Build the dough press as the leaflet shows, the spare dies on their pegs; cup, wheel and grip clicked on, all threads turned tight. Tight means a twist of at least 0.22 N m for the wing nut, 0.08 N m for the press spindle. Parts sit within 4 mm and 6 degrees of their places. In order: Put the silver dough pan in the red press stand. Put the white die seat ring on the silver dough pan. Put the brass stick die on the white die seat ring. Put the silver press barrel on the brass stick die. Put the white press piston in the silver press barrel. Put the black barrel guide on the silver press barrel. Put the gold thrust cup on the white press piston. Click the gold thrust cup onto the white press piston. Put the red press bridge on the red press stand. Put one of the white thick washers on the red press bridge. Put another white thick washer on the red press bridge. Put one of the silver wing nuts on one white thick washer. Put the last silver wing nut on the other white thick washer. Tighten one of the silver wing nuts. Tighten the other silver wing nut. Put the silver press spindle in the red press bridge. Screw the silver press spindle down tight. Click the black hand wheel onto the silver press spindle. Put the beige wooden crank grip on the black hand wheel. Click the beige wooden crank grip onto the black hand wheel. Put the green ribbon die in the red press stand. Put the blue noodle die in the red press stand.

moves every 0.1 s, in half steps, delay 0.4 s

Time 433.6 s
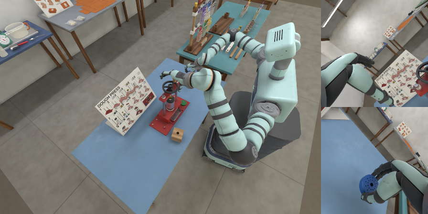C556 R552724483499600501418499558043t513510604i518566605m503566605e628664517 L507628369467591524575541448081t513510603i518411604m503411605e569637292

R513488475
R508492487
R503496497
hold
hold
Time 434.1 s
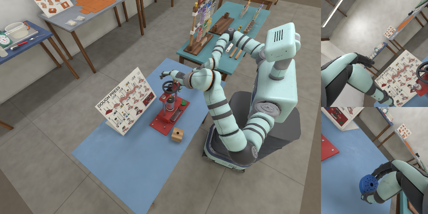C556 R559718464500600501418499558043t513510604i518566605m503566605e619659512 L507628369467591524575541448081t513510603i518411604m503411605e569637292

hold
hold
hold
hold
hold
hold
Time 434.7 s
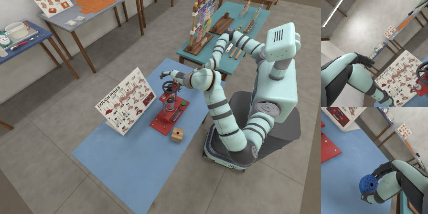C556 R560718462500600501418500558043t513510604i518566605m503566605e618658511 L507628369467591524575541448081t513510603i518411604m503411605e569637292

B500501500
B498507503
B496517507
B493528511
B491538515
B488546519
B486553522
B485558523
B485560524
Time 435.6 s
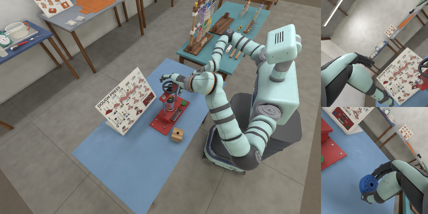C556 R557718454500600500417500556043t513510604i518566605m503566605e615658503 L507628361466591522576541449081t513510603i518411604m503411605e570637283

B484561525
B484560525
B486557523
B487551521
B489543518
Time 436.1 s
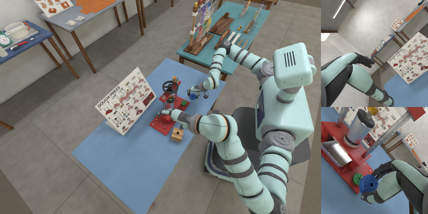C556 R548717413500600501413500549043t513510604i518566605m503566605e601658468 L505628315464591520580541456081t513510603i518411604m503411605e576637245

B491534514
B494524510
B497513506
hold
hold
